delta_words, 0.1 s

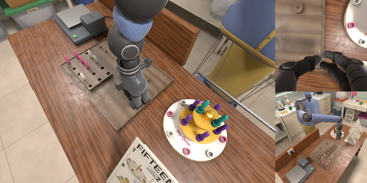R -19 458 232, 2 100 -1, 66 -2 -75, 2, tips 0 -13 176, 15 16 179, -15 7 177. Camera 594, 0 86 50, 100 0 0

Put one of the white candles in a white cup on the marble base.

R right 38 down 3 near 34 cw 3 close 2t500505498i500492497m500500500
